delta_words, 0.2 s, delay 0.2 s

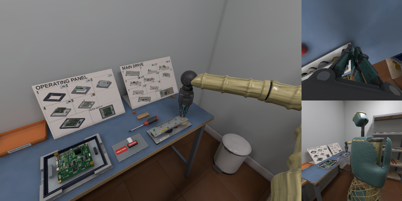R 200 551 644, 0 100 -1, 98 0 -21, 8. Base. Head -20 35. Camera 605, 0 58 81, 100 0 0

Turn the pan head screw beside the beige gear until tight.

R right 9 down 1 near 6 cw 42 tipright 1 close 7 B500500500
